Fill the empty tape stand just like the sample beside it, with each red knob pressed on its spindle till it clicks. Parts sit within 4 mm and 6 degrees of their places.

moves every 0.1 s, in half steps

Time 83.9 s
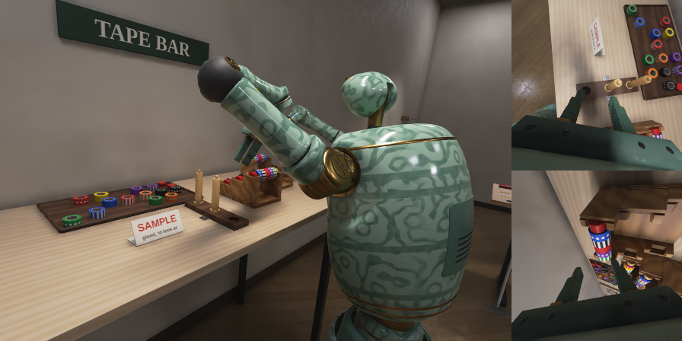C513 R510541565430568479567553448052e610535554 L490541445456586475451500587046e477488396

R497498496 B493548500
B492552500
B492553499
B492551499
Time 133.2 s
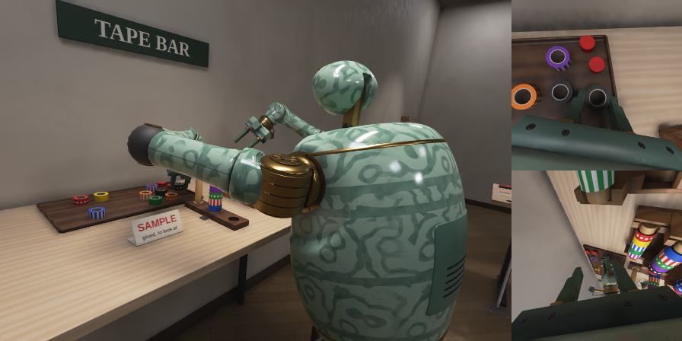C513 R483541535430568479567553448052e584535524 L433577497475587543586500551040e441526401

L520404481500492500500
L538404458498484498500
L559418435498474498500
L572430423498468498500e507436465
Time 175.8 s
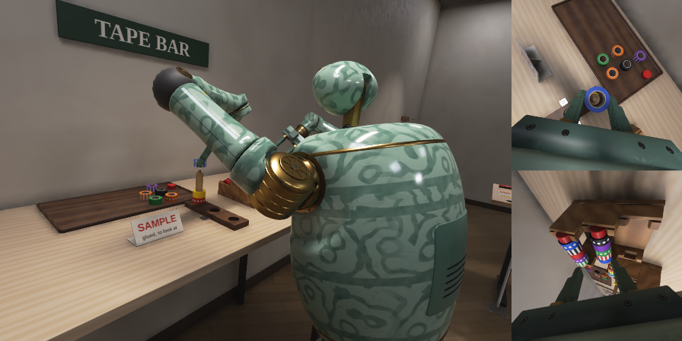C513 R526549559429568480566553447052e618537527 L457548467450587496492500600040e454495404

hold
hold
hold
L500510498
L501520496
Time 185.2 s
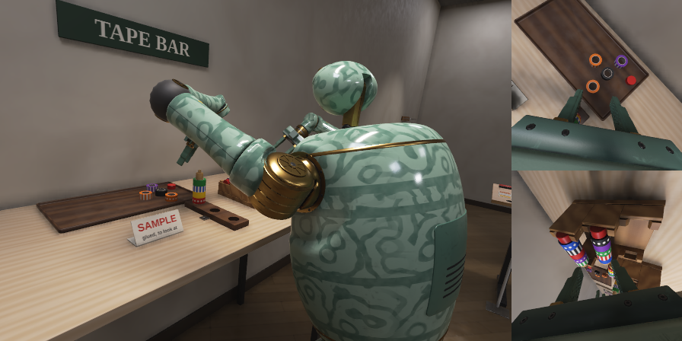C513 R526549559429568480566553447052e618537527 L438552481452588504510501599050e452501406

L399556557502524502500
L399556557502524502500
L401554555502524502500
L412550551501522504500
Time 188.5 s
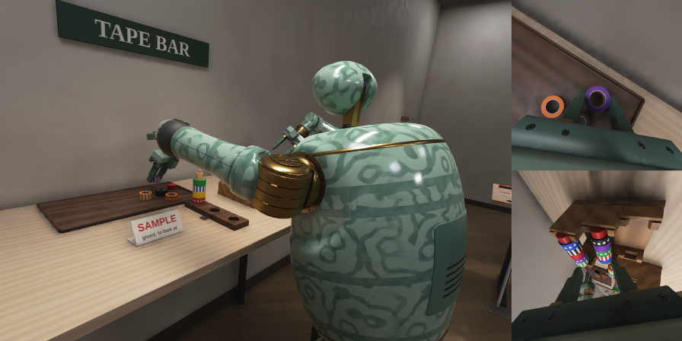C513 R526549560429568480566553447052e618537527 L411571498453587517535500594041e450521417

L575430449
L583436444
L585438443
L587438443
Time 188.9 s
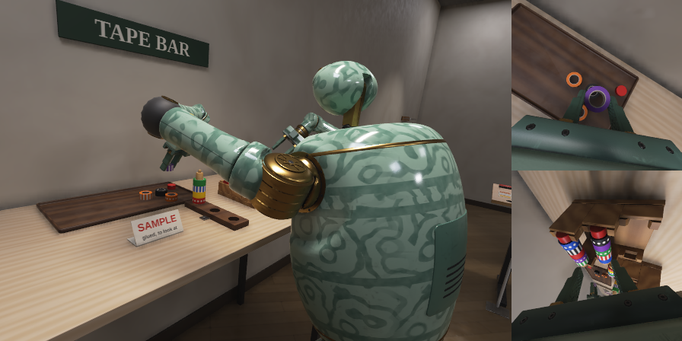C513 R526549559429568480566553447052e618537527 L427557487452586518535499594041e447509405

L589438443
L590446441
L590460441e511454464
L583482446
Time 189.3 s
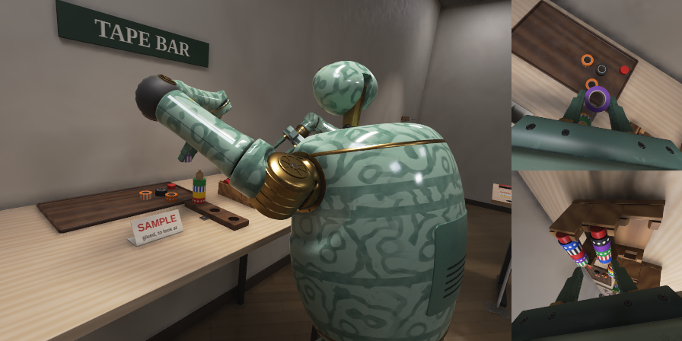C513 R526549559429567480566553447052e618537527 L446546475452586518535500594041e448499396

L572504451
L550512467500500498500
L531512479
L517506490
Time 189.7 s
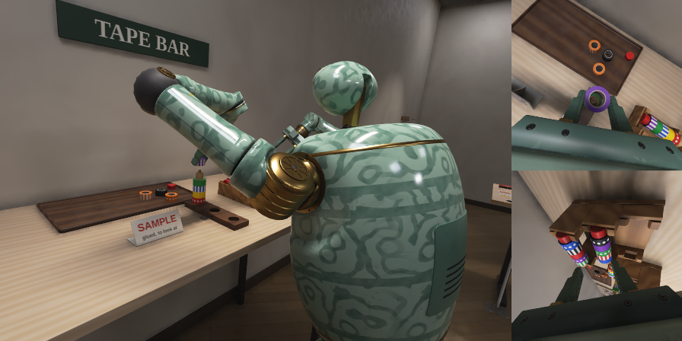C513 R526549559429568480566553447052e618537527 L456547468453586518535500594041e448497393

L505502495
hold
hold
hold
L502514500
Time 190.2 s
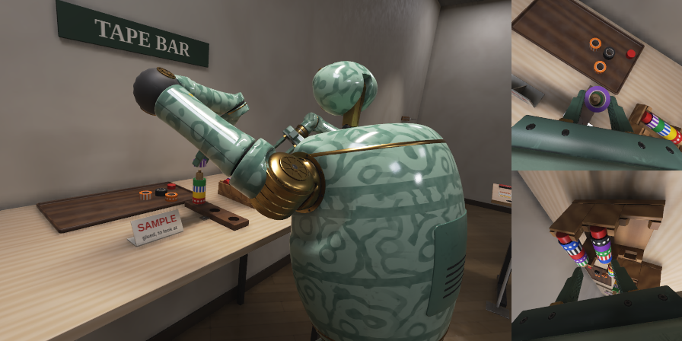C513 R526549559429568480566553447052e618537527 L457548467453586518535500594041e448497393

L504528499
L502536500
L502534498
L502530498
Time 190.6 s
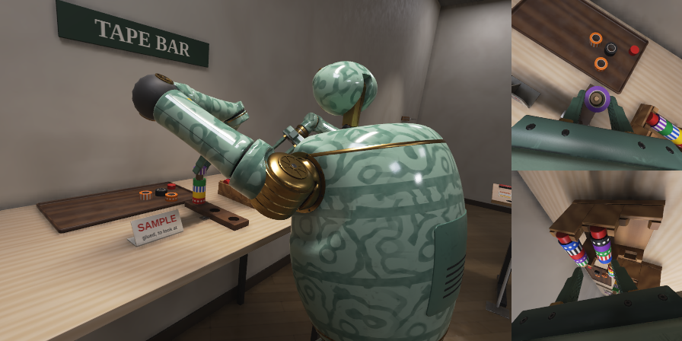C513 R526549559429568480566553447052e618537527 L458555467453586518535500594041e447500395

L502524498
L502516500
L500506500500500500510
hold
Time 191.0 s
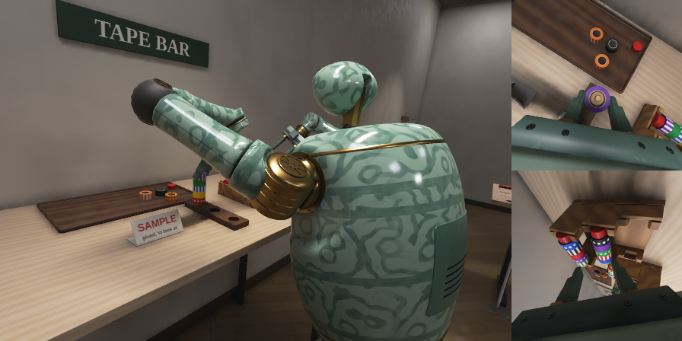C513 R526549559429568480566553447052e618537527 L458559467453586518535500594051e446502396

hold
hold
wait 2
L504484497
L504464497
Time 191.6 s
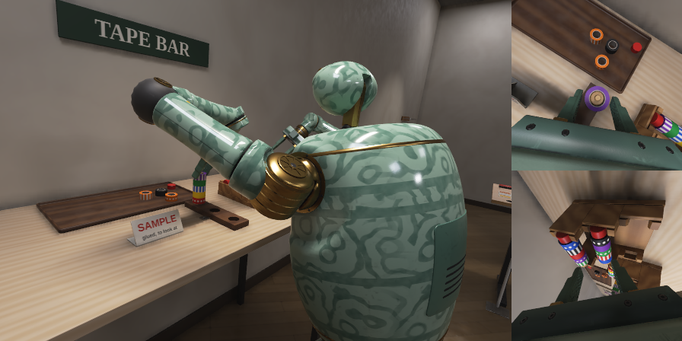C513 R526549559429568480566553447052e618537527 L458557467453586518535500594051e446502395

L503438504498506498500
L496424513495516495500
L477456534493536491500
L457502555490554489500
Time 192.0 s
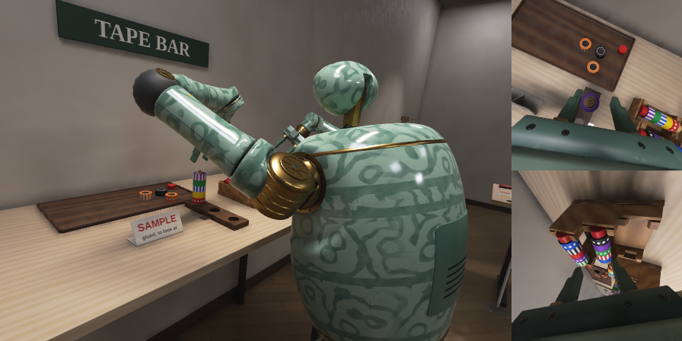C513 R526548559429567480566553447052e618537527 L455546472461589522552502585051e448497393

L445534565490562489500
L443542567493564491490
L445542565497566494500
L445544565501566494500
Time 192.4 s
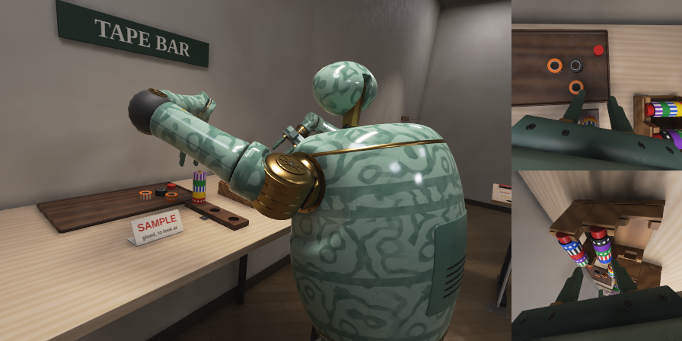C513 R526548559429568480566553447052e618537527 L443554486480593532586501552041e444507396

L445546567503566495500
L443546567508566499500
L445542567512566500500
L446542562512564500500
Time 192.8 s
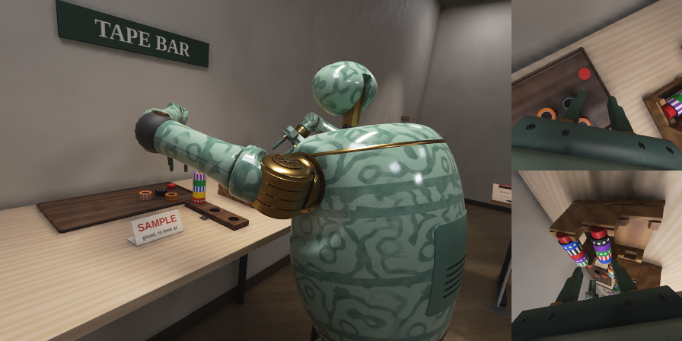C513 R526548559429568480566553447052e618537527 L432563501500591542600497506041e444518405

L452538557512556502500
L458532548514546502500
L473522534510532503500
L485514520508520503500
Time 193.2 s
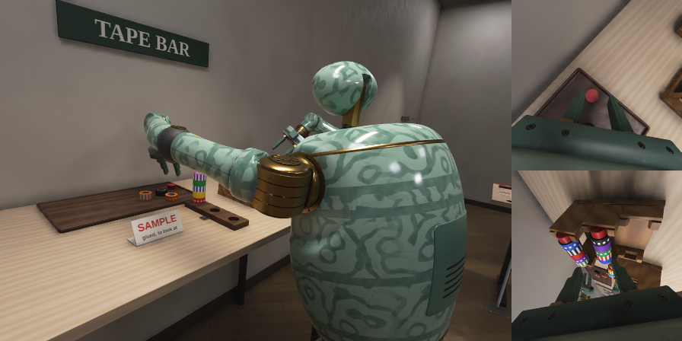C513 R526549559429568480566553447052e618537527 L424568510513587547597499476041e451527419

L493506509
hold
hold
hold
hold
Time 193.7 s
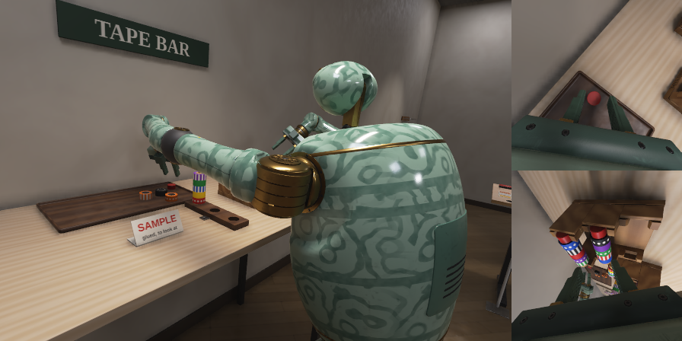C513 R526549559429568480566553447052e618537527 L423569511513586549597500474041e452528422

L500512502
L501526504
L503544506500502500500
L501554504
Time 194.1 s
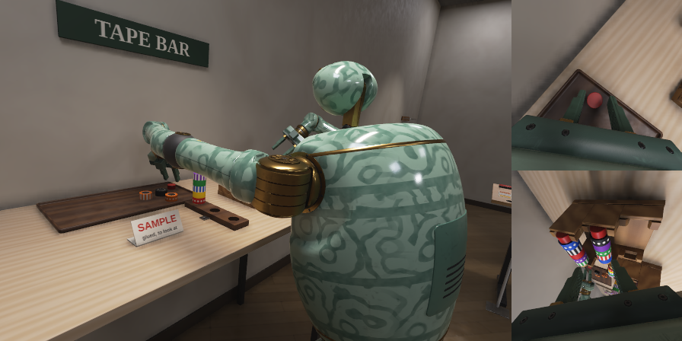C513 R526549559429568480566553447052e618537527 L423576512514586548596500473041e453531423

L500546502
L500530500
L502512498
L502504498500500500479
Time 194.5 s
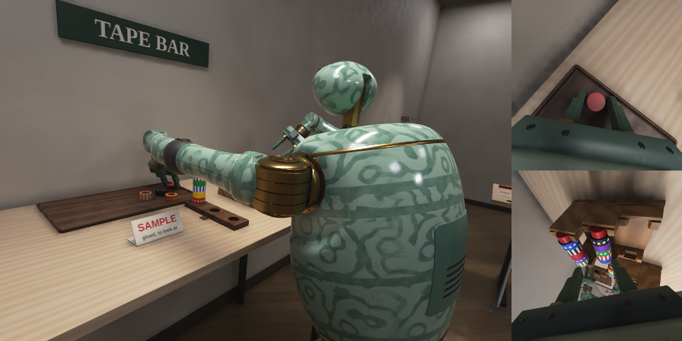C513 R526549559429568480566553447052e618537527 L423582512514586548596500473038e453535423

L500498498
hold
L500496500
hold
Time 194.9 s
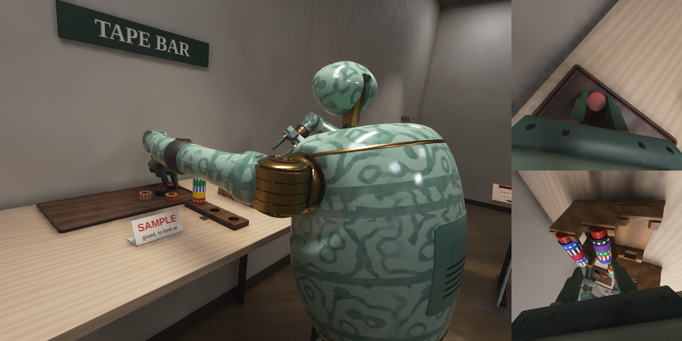C513 R526549559429568480566553447052e618537527 L423582512514586548596500473031e454535424

hold
hold
L502482498
L503464495
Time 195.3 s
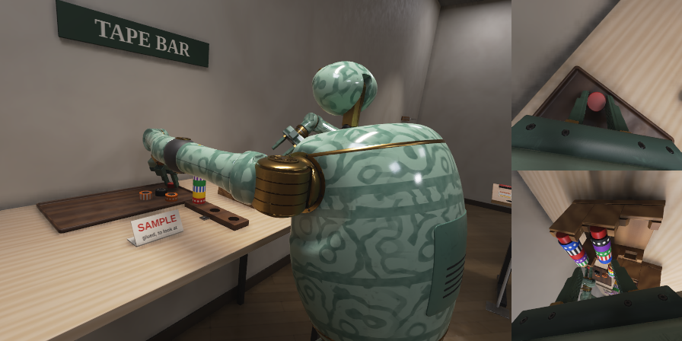C513 R526549560429568480566553447052e618537527 L423580512514586548596500473031e454534423

L512440482
L523424464
L538424440
L552432424
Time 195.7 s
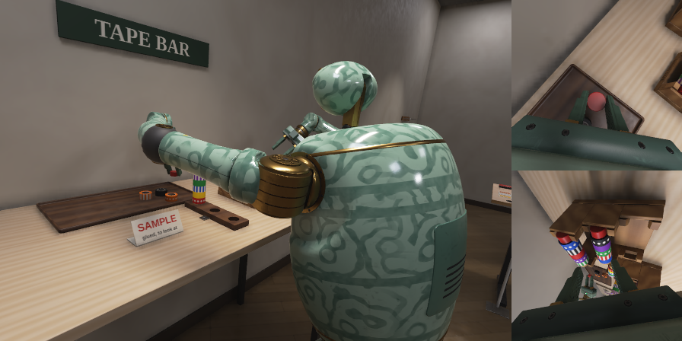C513 R526549559429567480566553447052e618537527 L429565503513587548596501473031e445526410

L558436415500500498500
L560436413500500498500
L558436413
L558438415
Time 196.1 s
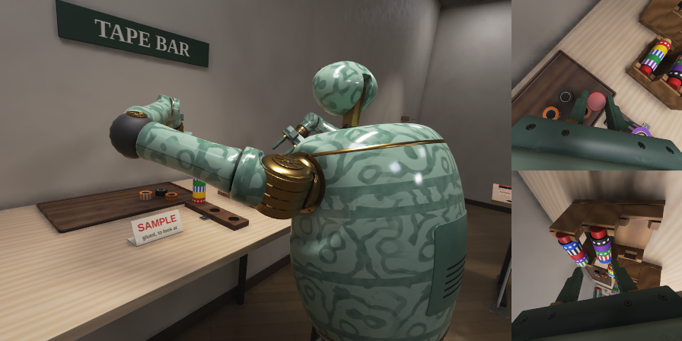C513 R526549559429567480566553447052e618537527 L441552485512586549597501474031e438519389

L560448413
L562460410
L557482417
L548502428e499506436
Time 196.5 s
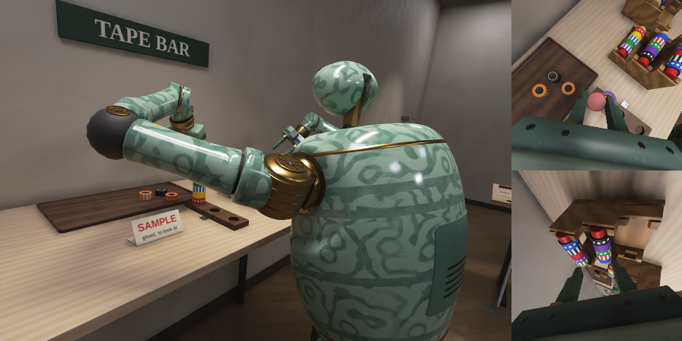C513 R526548559429567480566553447052e618537527 L452546469512587549596501474031e437517372

L533514449500500498500e501506453
L522512469
L512506486
hold
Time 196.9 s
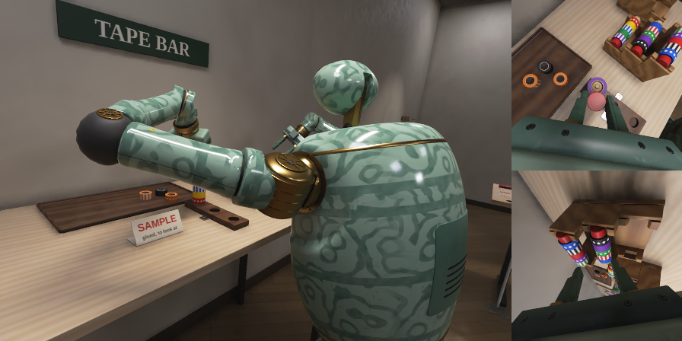C513 R526549559429568480566553447052e618536527 L457548461513586549597500474031e437518365

L500500500
hold
hold
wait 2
L504500512
